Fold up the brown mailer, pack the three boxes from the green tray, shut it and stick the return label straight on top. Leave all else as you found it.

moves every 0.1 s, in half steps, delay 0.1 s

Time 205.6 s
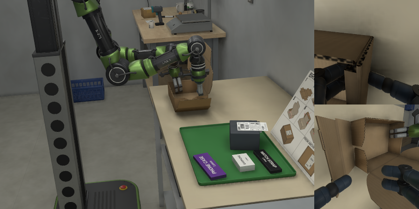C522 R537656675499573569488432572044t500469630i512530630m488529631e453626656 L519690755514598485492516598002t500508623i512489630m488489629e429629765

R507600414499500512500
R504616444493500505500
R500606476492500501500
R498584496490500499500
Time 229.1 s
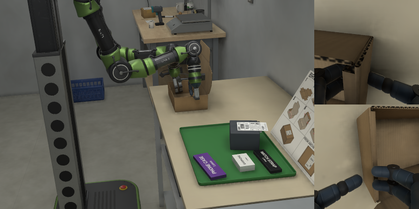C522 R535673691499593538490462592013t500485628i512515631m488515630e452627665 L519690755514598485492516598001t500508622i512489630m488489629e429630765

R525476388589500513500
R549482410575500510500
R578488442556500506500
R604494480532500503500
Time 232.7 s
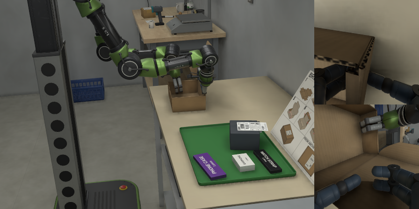C522 R546661710491550586496413550016t500483629i512516631m488516631e464622662 L519690754514598485492516598002t500507622i512489630m488488629e429629764

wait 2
Rm500502500
hold
L494524501
hold
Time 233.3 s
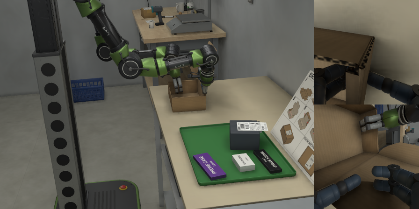C522 R546661710491550586496413550016t500483629i512516631m488517631e465622662 L519690754514598485492516598002t500507622i512489630m488488629e429629764

Rm500501501 L494526501
hold
R498500500m500500501
R487500493
R474500481
R457498466
R448496453m500499499
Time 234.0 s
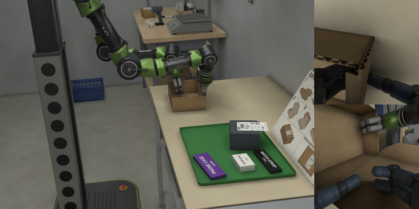C522 R544661709491550586496413550017t500483629i512516631m488517632e463623662 L519690754514598485492516598002t500507622i512489630m488488629e429629764

R456496437
R473496429m500499499
R496496423m500499499
R510494423
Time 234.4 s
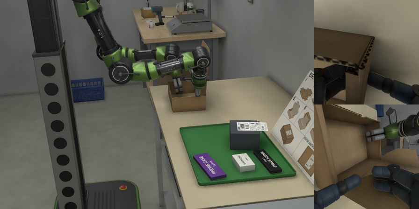C522 R536660698492550586496413550016t500483629i512516631m488516631e455626659 L519690754514598485492516598002t500507622i512489630m488488629e429629764

R517496435
R515496451
R509500475
hold
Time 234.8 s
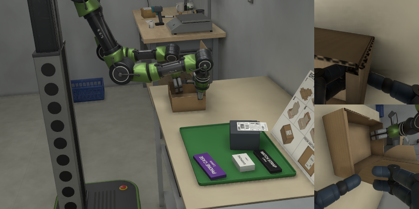C522 R538659686491550586496413550016t500483629i512516631m488516630e457625655 L519690754514598485492516598002t500507622i512489630m488488629e429629764

R500500500
hold
hold
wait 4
R480490480 L494518501t500495499i500508497m500507498
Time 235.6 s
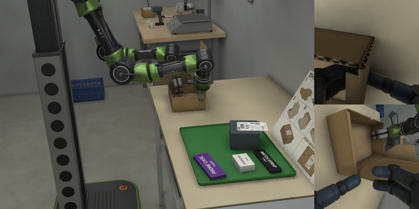C522 R539659684491550586496413550016t500483629i512516631m488516630e458625655 L519690754514598485492516598002t500507622i512489630m488488629e429629764

R458482454 L494510503t500501500i500501500m500501500
R439476426498504496500 L492504503i500499500m500499500
R433478409493510491500 L492498503500500502500t500503501i500498500m500498500
R435486389481526492500 L494492501t500503500i500497499m500497499
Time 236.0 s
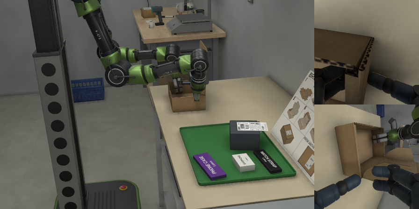C522 R532657675493551586496414551016t500483629i512516631m488516630e453626653 L519691755513598485492516598005t500509622i512487631m488486630e429630765

R444498374470544497500 Lt500510503i500490500m500493500
R454508361462554502500 Lt500517505i500486499m500490500
R462514356459558506500 L498494502t500513506i500490500
R466516354459558510500 L498470502t500508504m500495501
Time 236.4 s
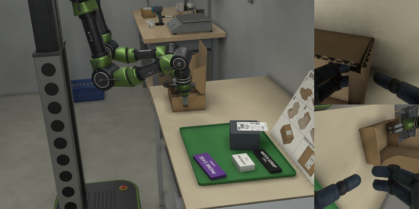C522 R523656652516566574509425565016t500483629i512516631m488516630e440629653 L518690755513598485492516598027t500522626i512476630m488478630e428630765

R466518354459558512500 L496438504i500499500
R468516354460558514500 L489404507
R466516354460558516500 L480384514
R468516354462558518500 L469378531
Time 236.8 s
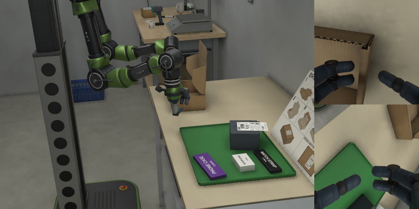C522 R518660625532582547539443572016t500483629i512516631m488516630e435630652 L517678755513598485492516598034t500526629i512474630m488475631e428630765

R468518354464558520500 L457388552
R470518354464558520500 L452412578500500496500
R470518354464558520500 L454436600499500492500
R472516357460558518500 L454454618499498486500
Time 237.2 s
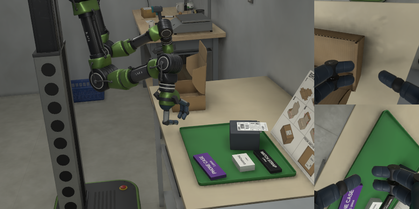C522 R513663598533593516569464563016t500483629i512516631m488516630e438629649 L510659765515598485492516598035t500526629i512474630m488475631e424630766

R473516365458554516500 L455462630502498484500
R475514385463544512500 L454466636506498482500
R481510410471532509500 L454466636510498483500
R487506444483518506500 L456466636514496481500
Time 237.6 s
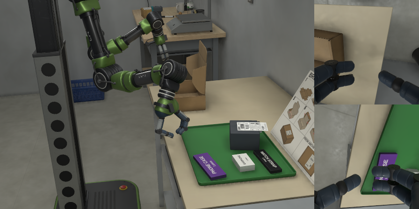C522 R508666575525596486588483544016t500483629i512516631m488516630e443628643 L503652788524596486493516598035t500526629i512474630m488475631e414631768

R495502473492508503500 L456466636516494481500
R499500494 L456468634520494484500
L459468629521494486500
L465474611519494490500
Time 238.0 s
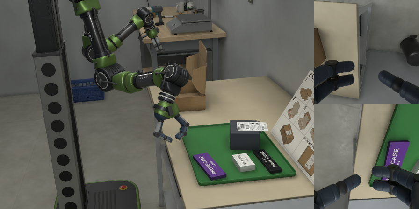C522 R507667569522595480591487540016t500483629i512516631m488516630e445627641 L496645812535594495492508599035t500526629i512474630m488475631e408631766

L471480586515494491500
L483488553511496495500
hold
hold
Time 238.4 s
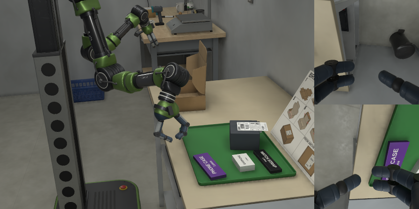C522 R507667569522595480591487540016t500483629i512516631m488516630e445627641 L491642826539592504489501599035t500526629i512474630m488475631e408631765

hold
hold
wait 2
R496498500
hold
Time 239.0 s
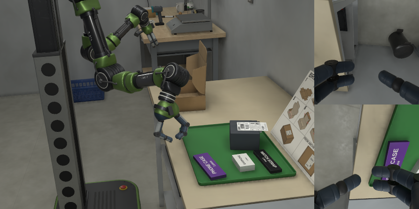C522 R507667569522595480591487540016t500483629i512516631m488516630e445627641 L491642827539592504489500599035t500526629i512474630m488475631e407631765

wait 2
L498498502
R498488502e500490500 L498490502e500490500
R498476502e500476500 L498476502e500476500
R498464500e500466500 L498466502e500466500
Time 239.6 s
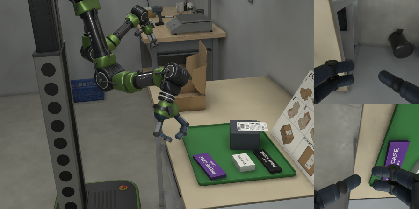C522 R507666569522595480591487540016t500483629i512516631m488516630e445627641 L491642827539592504489500599035t500526629i512474630m488475631e408630765

R498470500e500468500 L498470502e500468500
R498482500
L498494500
hold
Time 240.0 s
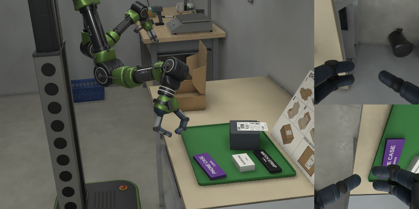C522 R507661569522595480591487540016t500483629i512516631m488516630e445621641 L491637827539592504489500599035t500526629i512474630m488475631e407625765

hold
hold
hold
B502494504
B506482512
